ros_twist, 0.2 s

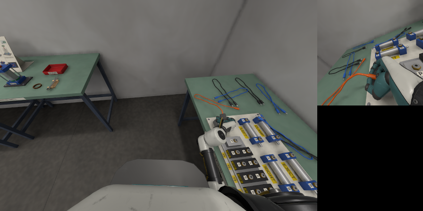R 434 -384 69, 87 -10 -48, -11 -99 1, 2, tips 17 34 106, 19 56 107, 6 46 62, -10 43 56, -21 42 50. Base. Head 2 52. Camera 68 0 644, 61 2 -79, 3 -100 0

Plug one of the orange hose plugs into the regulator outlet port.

twist: {linear: {x: -0.025, y: -0.005, z: 0.013}, angular: {x: 0.00, y: 0.00, z: 0.00}}
gripper: {position: 0.000}
thumb: {thumb_x: 0.000, thumb_y: 0.000, thumb_z: 0.000}
index: {index_x: 0.000, index_y: 0.000, index_z: 0.000}
middle: {middle_x: 0.000, middle_y: 0.000, middle_z: 0.000}
ring: {ring_x: 0.000, ring_y: 0.000, ring_z: 0.000}
little: {little_x: 0.000, little_y: 0.000, little_z: 0.000}
cmd_vel: {linear: {x: 0.000, y: 0.000}, angular: {z: 0.00}}
head: {pan: 0.00, tilt: 0.00}
